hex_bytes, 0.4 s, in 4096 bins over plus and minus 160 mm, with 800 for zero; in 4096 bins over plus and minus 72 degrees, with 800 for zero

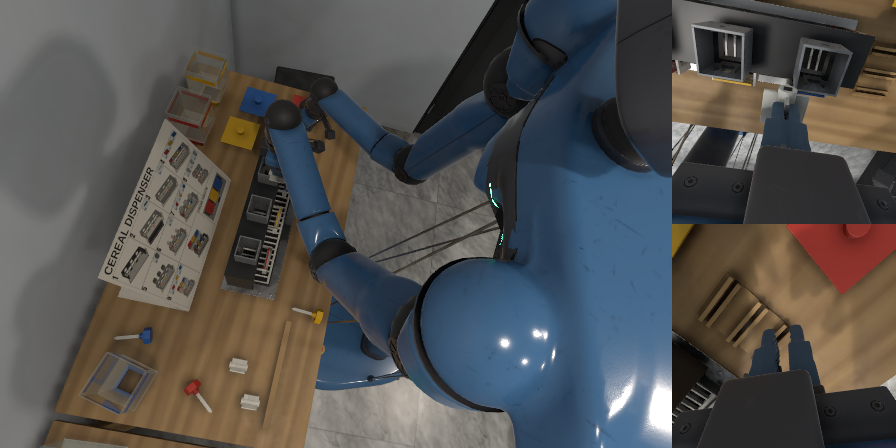R 98 1089 742, -12 98 13, 73 0 68, 14. L 18 935 503, 0 100 -2, 21 2 98, 2. Base. Camera 1179, 17 92 36, 98 -18 0

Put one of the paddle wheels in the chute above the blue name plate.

800800800800800800DA39549BA8BA7F18047E0FFF800800800
